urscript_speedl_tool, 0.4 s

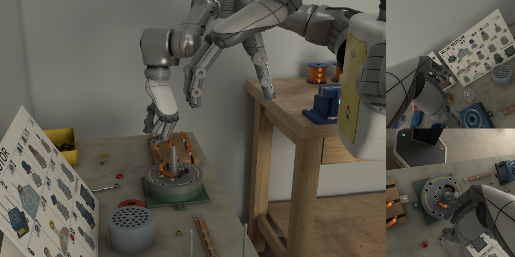R -107 419 1082, -47 85 23, 58 49 -65, 17, tips 16 34 134, 26 67 135, 7 67 135, -11 44 71. L 60 191 669, 0 100 0, 97 0 24, 104, tips 9 10 133, 25 -112 135, 6 -113 135, -11 -113 131. Base. Camera 566, 0 35 94, 100 0 0

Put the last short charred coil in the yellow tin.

speedl(in_tool([0.034, 0.184, -0.101, -0.28, 0.16, -0.38]), a=5) # right
rq_move(213) # right
set_thumb([0.000, 0.000, 0.000]) # right
set_index([0.000, 0.000, 0.000]) # right
set_middle([0.000, 0.000, 0.000]) # right
set_ring([0.000, 0.000, 0.000]) # right
speedl(in_tool([0.000, 0.000, 0.000, 0.00, 0.00, 0.00]), a=5) # left
rq_move(0) # left
set_thumb([0.000, 0.000, 0.000]) # left
set_index([0.000, 0.000, 0.000]) # left
set_middle([0.000, 0.000, 0.000]) # left
set_ring([0.000, 0.000, 0.000]) # left
set_base([0.000, 0.000, 0.000])
